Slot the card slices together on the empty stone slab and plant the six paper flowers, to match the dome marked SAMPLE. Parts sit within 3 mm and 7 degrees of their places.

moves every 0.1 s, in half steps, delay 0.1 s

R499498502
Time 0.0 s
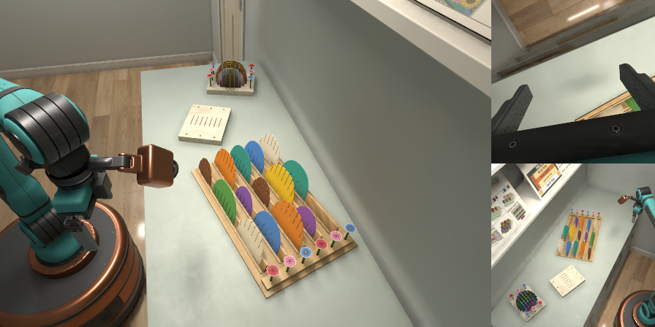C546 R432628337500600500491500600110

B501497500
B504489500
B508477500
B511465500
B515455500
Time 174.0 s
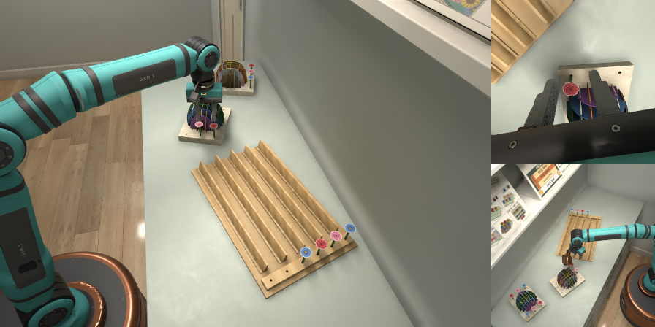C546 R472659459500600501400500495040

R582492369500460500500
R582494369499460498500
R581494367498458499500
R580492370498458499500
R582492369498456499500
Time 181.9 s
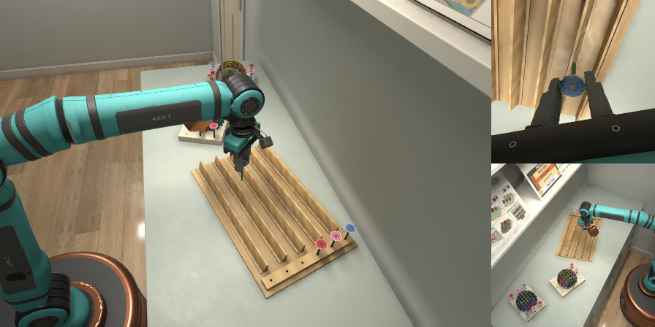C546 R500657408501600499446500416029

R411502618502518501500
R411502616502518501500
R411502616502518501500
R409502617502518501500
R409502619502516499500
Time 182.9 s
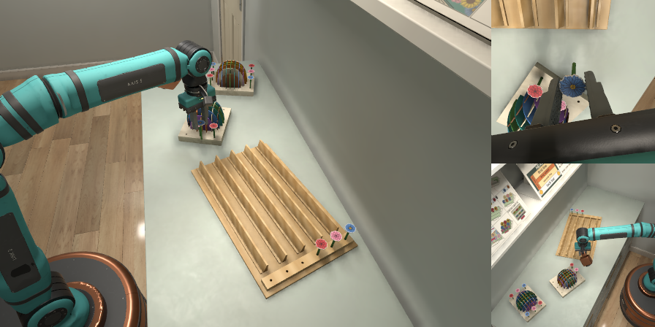C546 R464659456500600499427500432029

R413518616502514501500
R424534603502512499500
R435548583502510499500
R458552554
R477544529501504502500
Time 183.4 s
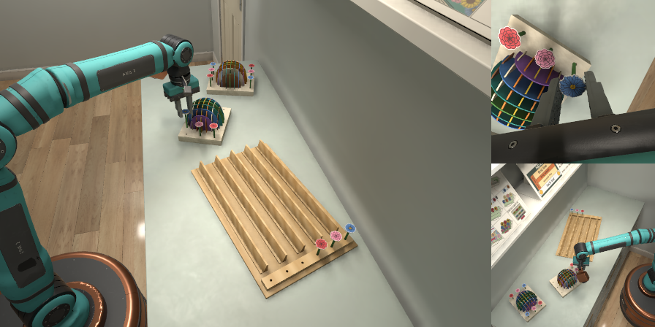C546 R449665477501600500421500439029

R490526511
hold
hold
R498498499
hold
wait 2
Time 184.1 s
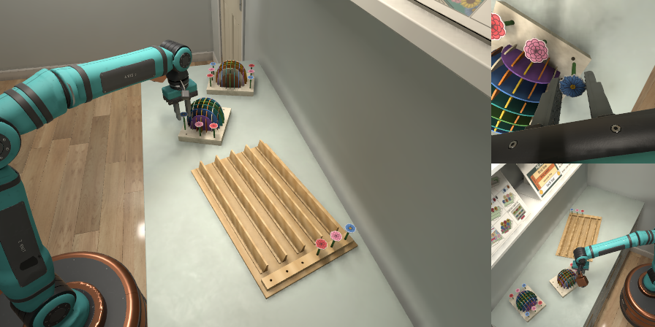C546 R447670479500600500420499440029

hold
R499498496
hold
R498496494
R499496496
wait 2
R499508498502500499500
R499518498
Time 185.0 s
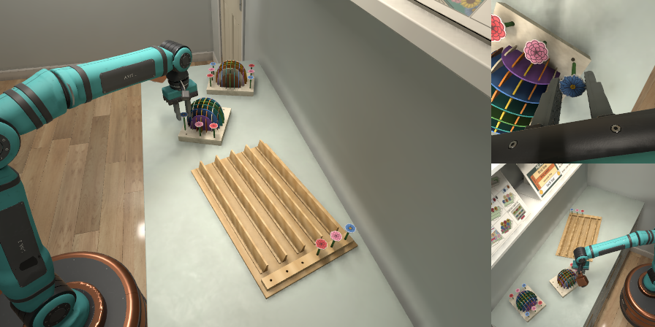C546 R447670479500600500420499440029

R499524498501500498500
R499522498
R499518498
R498514499
R498514499
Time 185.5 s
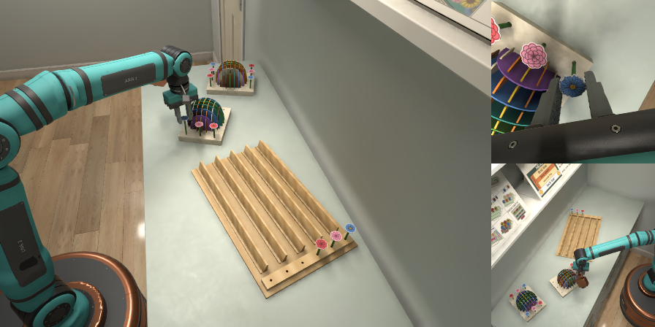C546 R447674479501600500420501440029

R498516499
R499518498
R499520498
R499514498
hold
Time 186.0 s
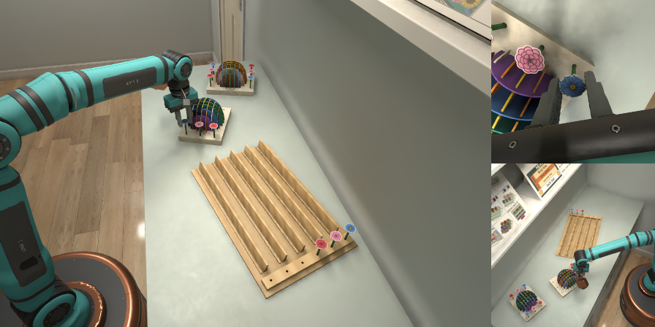C546 R447678479501600500420501440029

hold
hold
R498498499500500500510
R498498499500500500508
hold
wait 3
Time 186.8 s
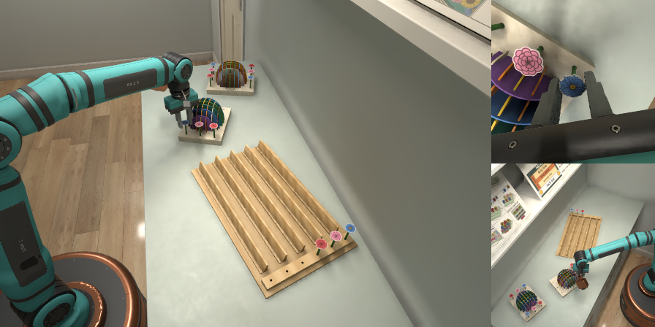C546 R447679479501600500420501440035

hold
hold
hold
hold
hold
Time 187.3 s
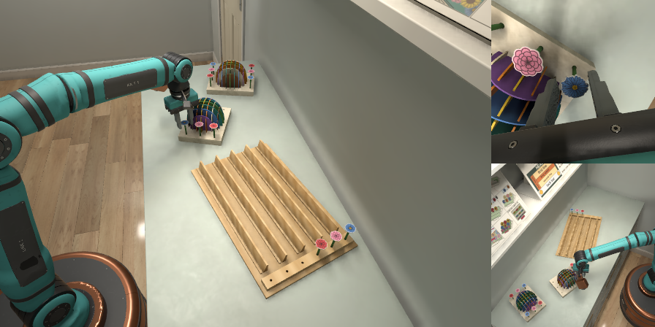C546 R447679479501600500420501440037

hold
R499480498
R499460496
R500424494
R507396486
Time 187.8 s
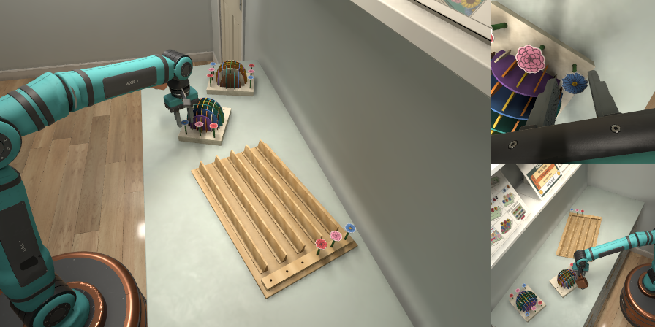C546 R447676479501600500420501440037

R526388464500496500500
R550396439500490500500
R572422413500486500500
R587446397500484500503
R593470389500484500500
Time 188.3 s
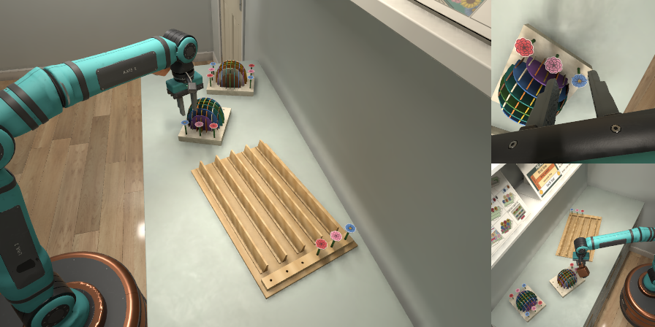C546 R456657469500600501423501436037

R596484384498484501500
R596494384498484501500
R597500382498484499500
R598504383499484498500
R597506382499482498500
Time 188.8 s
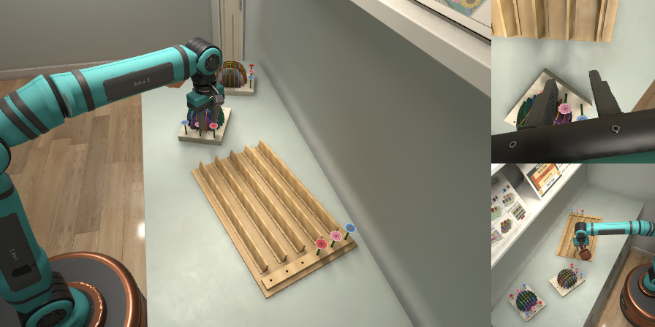C546 R475655447499600501431500428040

R597506382499482498500
R597506382498482499500
R598504383498482499500
R598506383498482499500
R600506383499482498500
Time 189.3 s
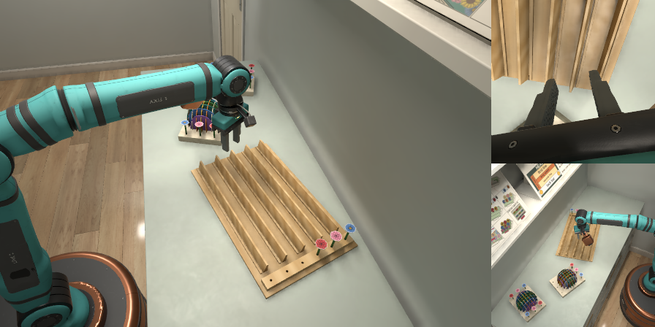C546 R495656424500600501441500419040

R599506381499482498500
R597506382499482498500
R597506382498482501500
R598508383498482501500
R600506383498482499500
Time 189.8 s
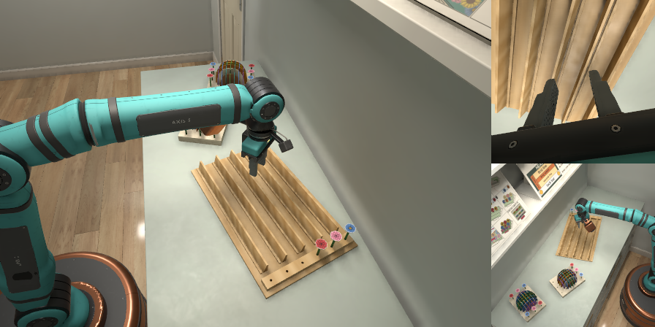C546 R514657401500600501452501412040

R600508383498482499500
R597506382498482499500
R598506383498484499500
R598508383498484499500
R598514383499484498500
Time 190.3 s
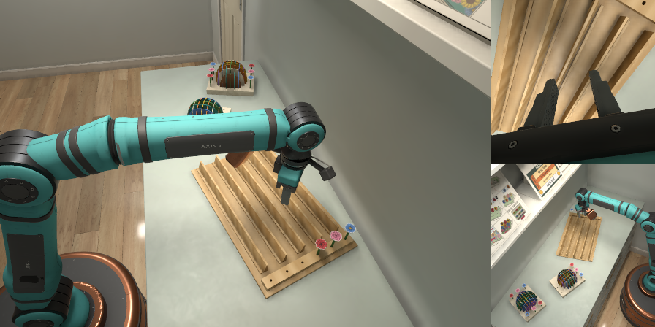C546 R534659378500600501463500407040

R596522386500486500500
R585538399500486500500
R569550418498490499500
R545554445498492499500
R523546469
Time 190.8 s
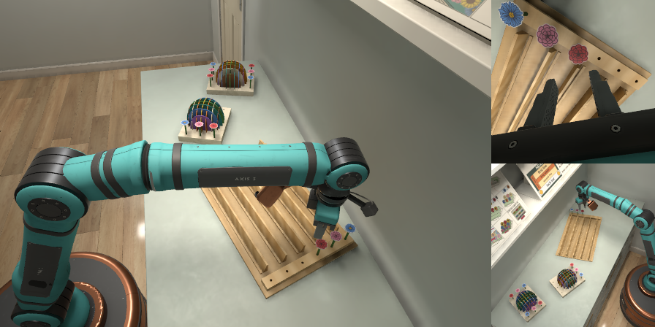C546 R552665357499600501472501404040

R507528488
hold
hold
hold
hold
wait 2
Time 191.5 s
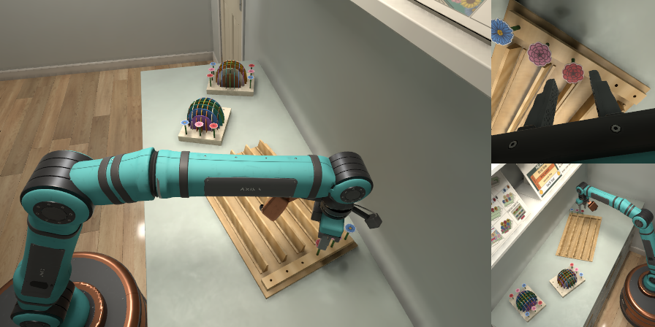C546 R554670355500600500473500404040

R499498502
hold
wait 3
R498516499
R498534499
R498546499
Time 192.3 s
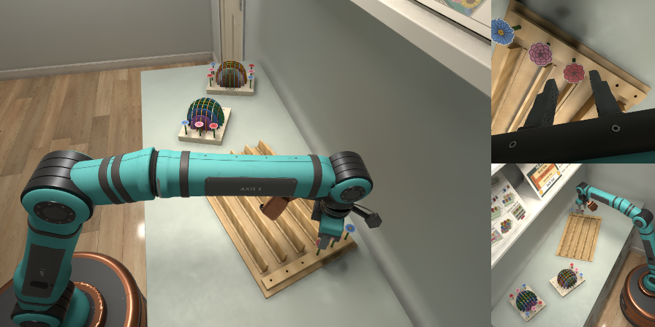C546 R554671355500600500473500404040

R498544501
R498528501
R498516501
R498506501
hold
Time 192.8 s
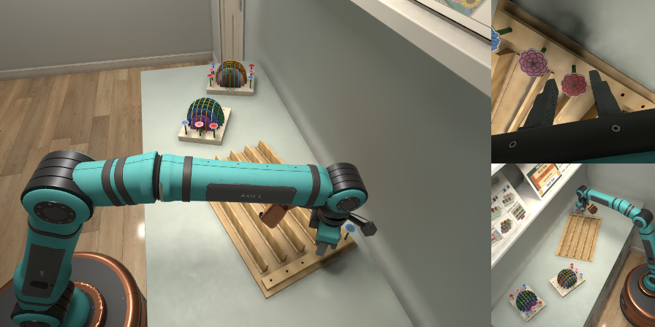C546 R554679355500600500473500404040

hold
R498498501500500500497
R498496501500500500496
hold
R498496499500500500497
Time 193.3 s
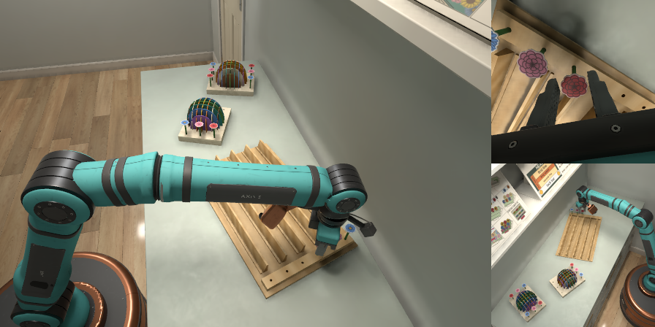C546 R554679355500600500473500404036

hold
R498498499500500500497
hold
R498498501500500500497
hold
hold
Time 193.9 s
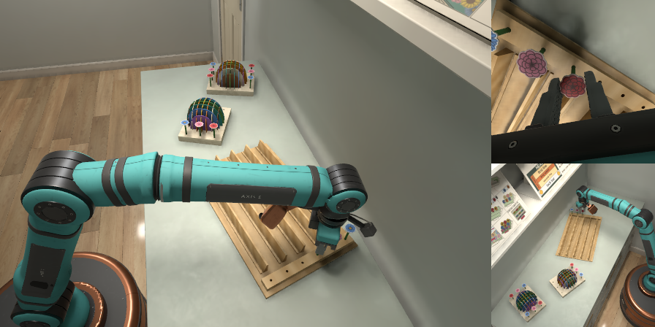C546 R554679355500600500473500404029

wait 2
R498482501
R498462501
R495428505
R488402518499502498500
R472394543499506498500
R457400571500508500500
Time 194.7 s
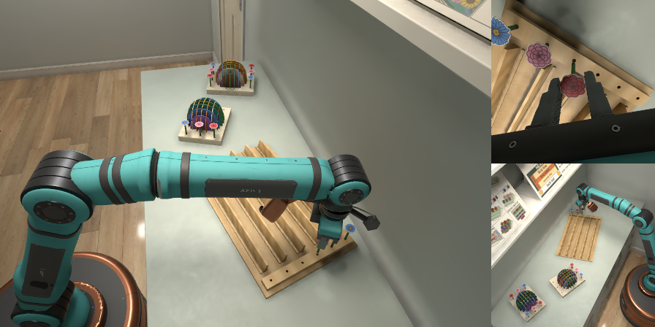C546 R554671356500600500473500404029

R440420596500510500500
R432442613500512500500
R426462621500512500500
R425472623502514499500
R423482626502512499500
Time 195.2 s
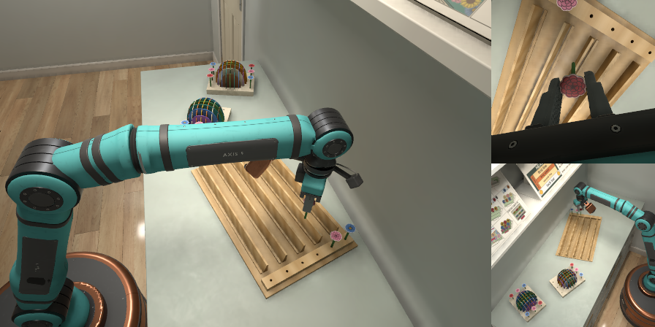C546 R543655374500600499466499406029

R423486626502514499500
R421490626500512500500
R423490626501514502500
R423490626502514501500
R423492626502514501500
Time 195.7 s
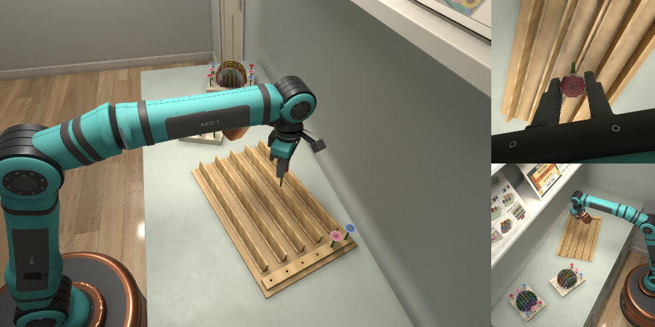C546 R528653399500600499457499409029

R423490626502514499500
R421490624502514499500
R423490624502514499500
R423492624502514501500
R423492626502514501500
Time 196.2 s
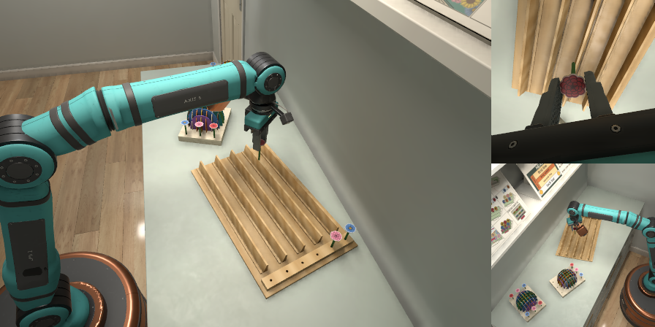C546 R513651424500600499448500414029

R423492626502514501500
R423490626502514499500
R423490626500514500500
R423490626500516500500
R423492626501516502500
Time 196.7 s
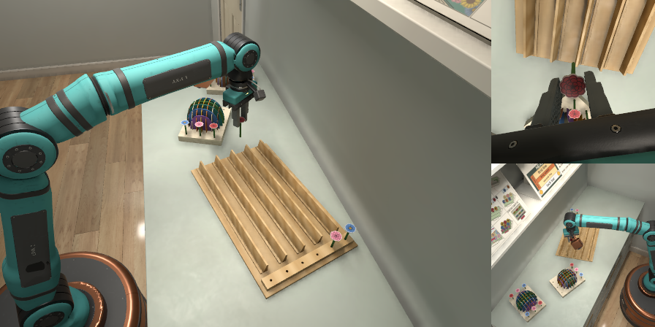C546 R498650450500600500440500420029

R423490624502514501500
R423490624502514501500
R423490624502514499500
R423492626502514499500
R423492626502514499500
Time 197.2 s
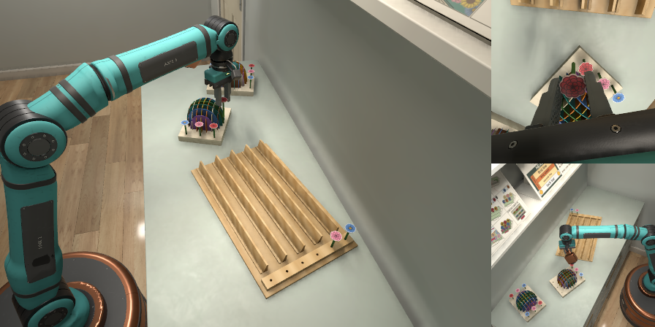C546 R483649475500600499432499427029

R423490624502512499500
R423494624502512501500
R423498624502512501500
R423508624502512501500
R426520621500512500500
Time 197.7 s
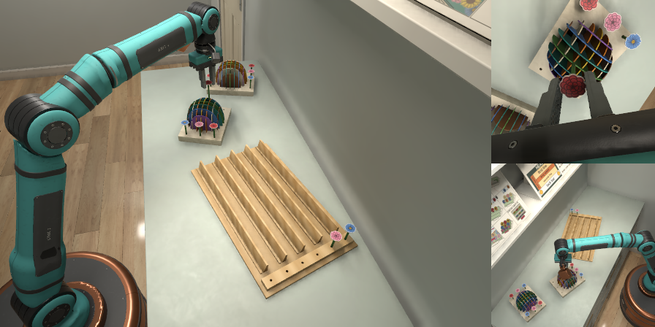C546 R468648501500600500425500434029

R430544611500512500500
R438568597500510500500
R456588567
R475596538
R489582513
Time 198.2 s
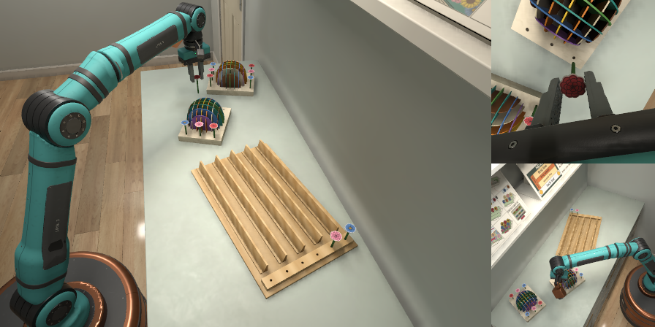C546 R455658523500600499420500440029

R496558501
R496530499
R498512499
hold
hold
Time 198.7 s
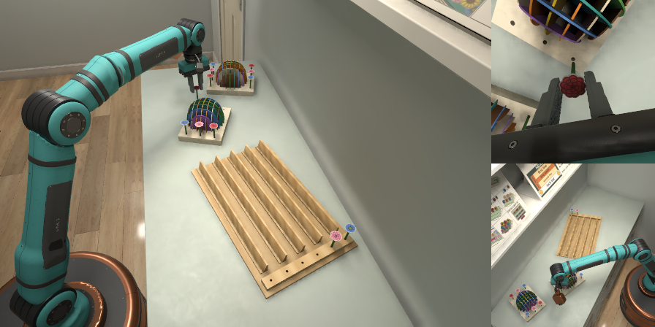C546 R453670525500600500420500440029

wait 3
R499496496
hold
hold
R499506498
R499516498
R499522498
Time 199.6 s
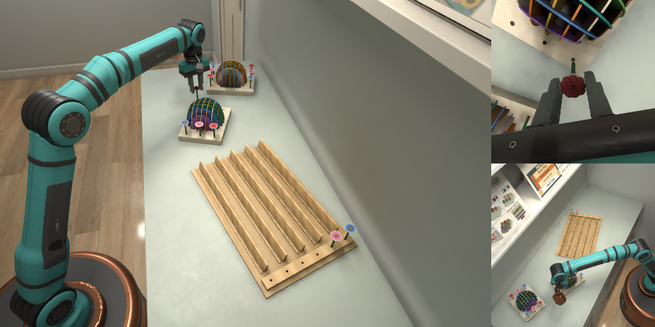C546 R453670524500600500420500440029

R499522498
R498516499
R498514499
R498512499
R498516499
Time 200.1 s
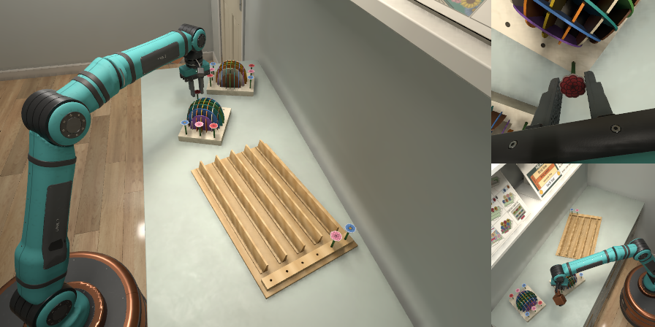C546 R454675524500600500420500440029

R499518498
R499520498
R499514498
hold
hold
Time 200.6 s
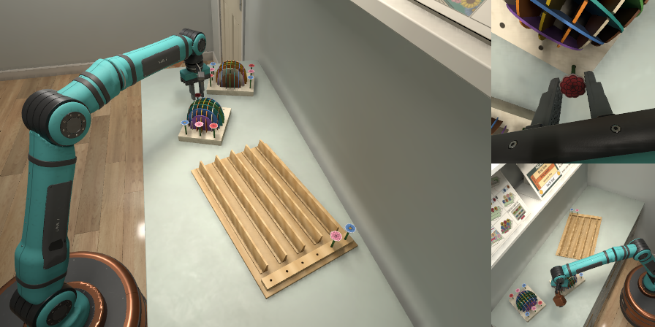C546 R454679525500600500420500440029

hold
R498498499500500500508
hold
hold
hold
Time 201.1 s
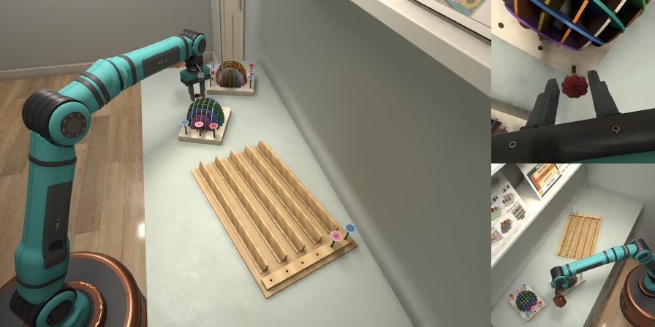C546 R454679525500600500420500440037

hold
hold
hold
R497480497
R499460496
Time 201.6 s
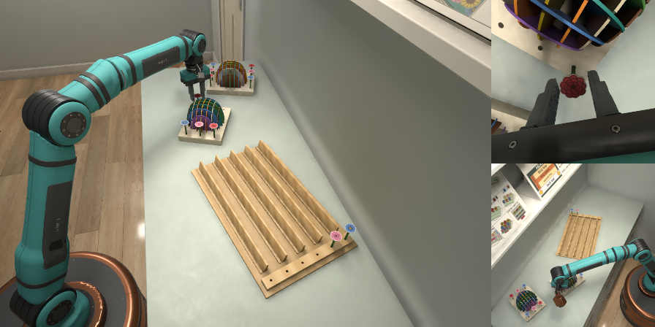C546 R454679525500600500420500440037

R502426493
R508402483
R528402456
R548416423500502500503
R568444397
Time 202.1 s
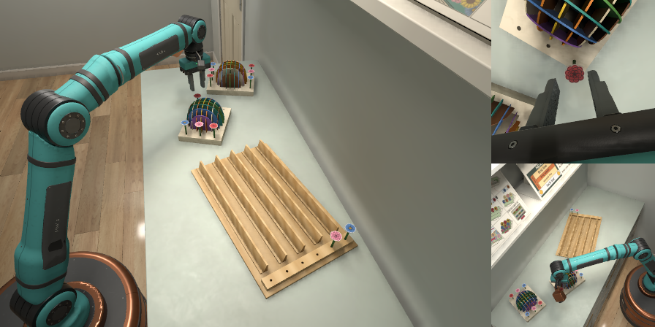C546 R456664521500600500420500440038

R577466383500504500500
R580484378
R581494375
R581496375499502498500
R581498375
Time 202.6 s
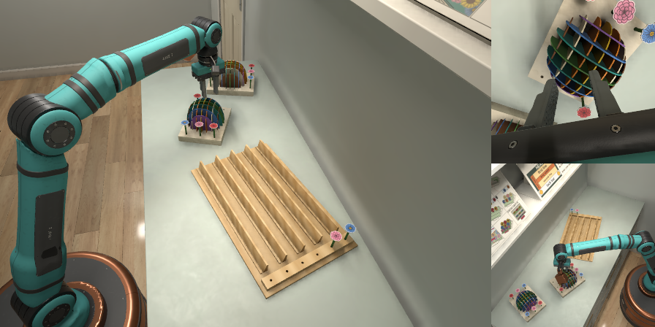C546 R472659498500600500419500441040

R581498375499504498500
R581498375500504500500
R581496375500504500500
R581496375
R581498375498504499500
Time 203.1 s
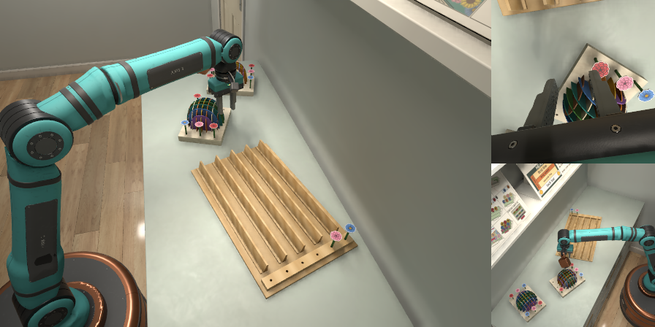C546 R488659474500600501418500443040

R581498375
R581498375
R581498375500504500500
R581498375
R581498375500504500500
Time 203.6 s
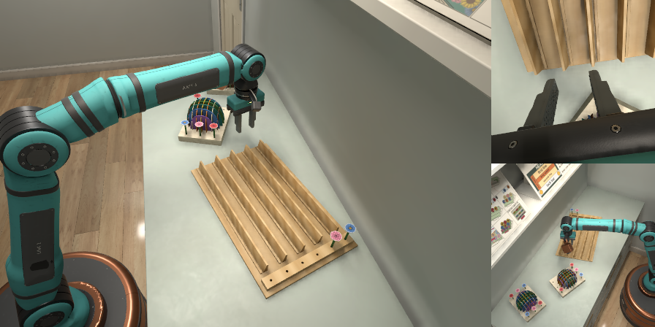C546 R505660449500600500417500445040

R581498375
R583496375
R583498375499504498500
R583498375
R581498375
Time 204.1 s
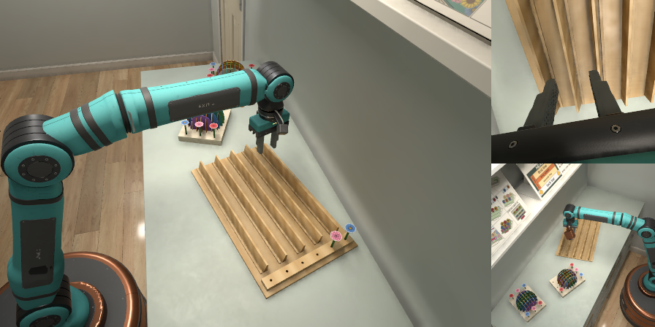C546 R522660424499600501416500446040

R581498375498504499500
R581498375
R581500375
R581498375500504500500
R581498375
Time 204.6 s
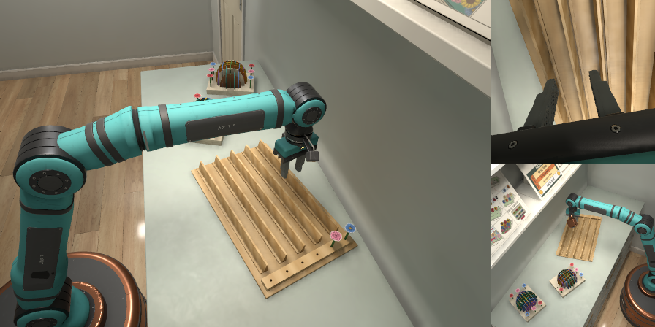C546 R538660400500600500415500448040

R583498375
R581500375498502499500
R582506377498502499500
R578514380
R572530394499502498500
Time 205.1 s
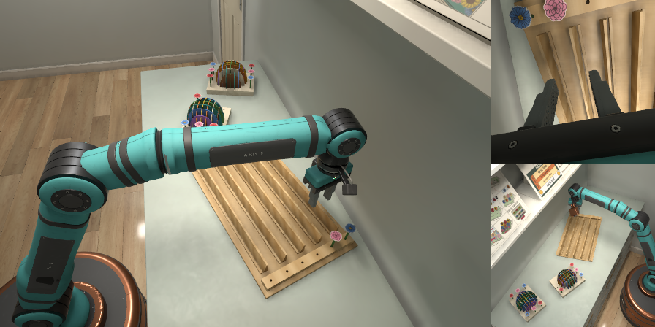C546 R555661375500600500414500450040

R558546413500502500500
R537548443
R519542468
R505524486
R499510496
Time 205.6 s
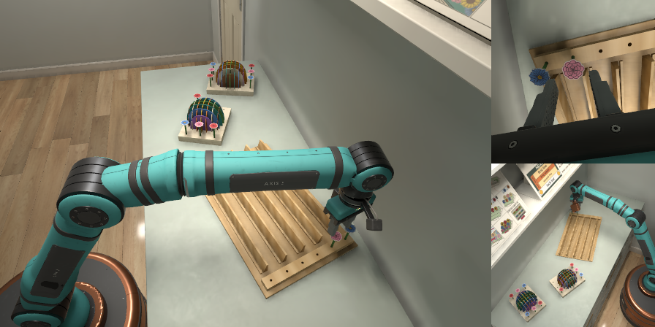C546 R565669361499600501413500450040

hold
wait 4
R498498501
R497498503
hold
hold
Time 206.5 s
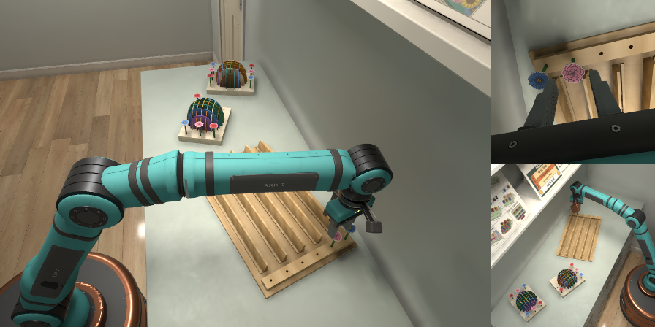C546 R565670361500600500413500451040

hold
hold
R498518499
R499536498
R499546498
R499542498
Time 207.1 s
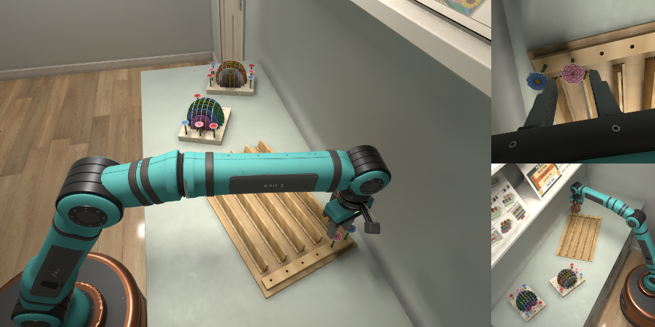C546 R565673361500600500413500451040

R498528499
R498516499
hold
R498500501
hold
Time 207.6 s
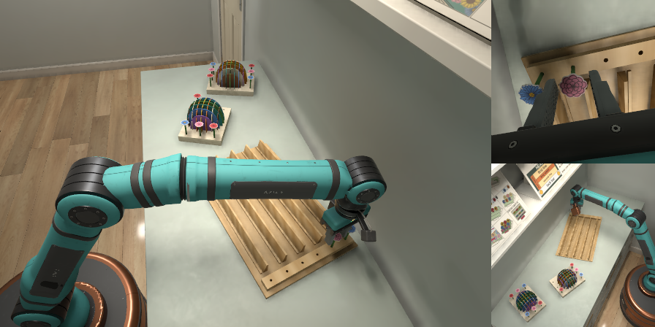C546 R565679361499600500413500451040

R498498501499500498497
hold
R498496501500500500497
R498496501500500500500
R498496501500500500497
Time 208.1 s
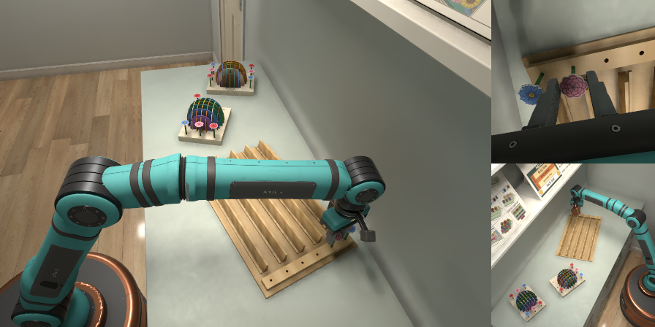C546 R565679361500600500413500451034

hold
R498498499500500500497
hold
hold
R498498501
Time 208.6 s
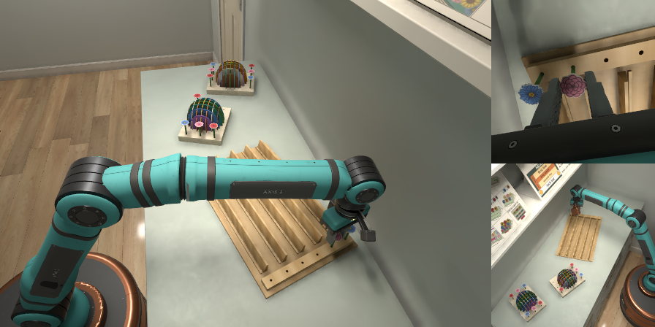C546 R565679361500600500413500451030

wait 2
R498482501
R498462501
R493428506
R486402516500502500500
R472392543500506500500
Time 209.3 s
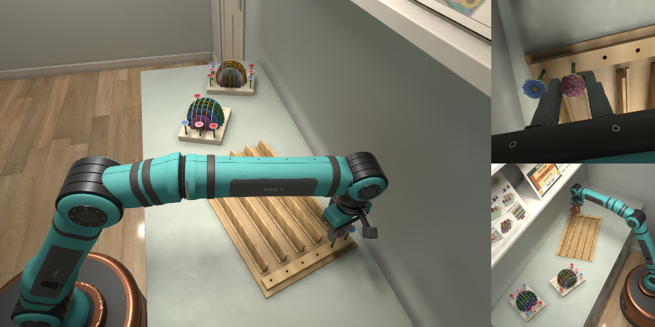C546 R565675361500600500413500451030

R455400572500510500500
R438422597500512500500
R428444614500512500500
R426464619500512500500
R423476624500514500500
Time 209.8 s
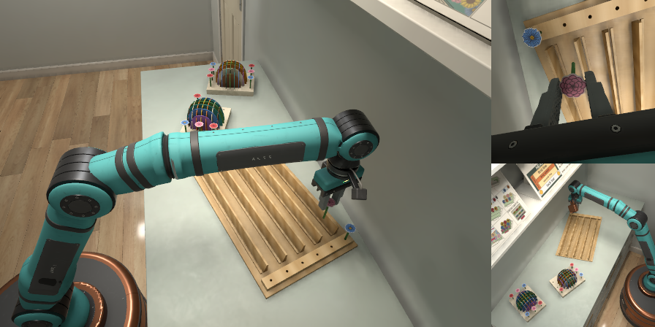C546 R556657375500600500410500456030

R423484626500514500500
R421488626500514500500
R421490626502514499500
R421492624502514499500
R421492624502516499500
